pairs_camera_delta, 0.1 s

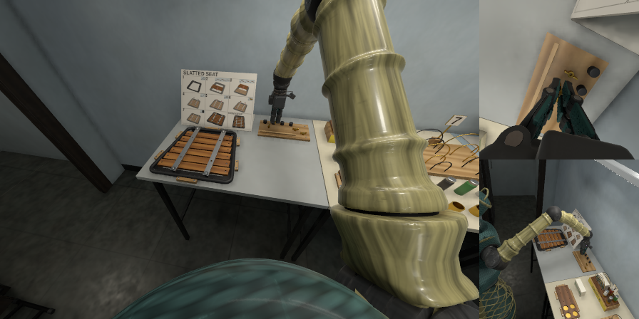R 194 -218 949, 0 70 71, 5 -71 70, 8. Base. Head -18 45. Camera 593, 0 -71 -71

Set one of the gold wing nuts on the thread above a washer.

position x=-44 y=+2 z=-27 rotation rx=+0.0 ry=-4.6 rz=-4.6 grip=-7 | base forward=+0 left=+0 turn_left=+0.0 | head pan=+0.1 tilt=+0.0
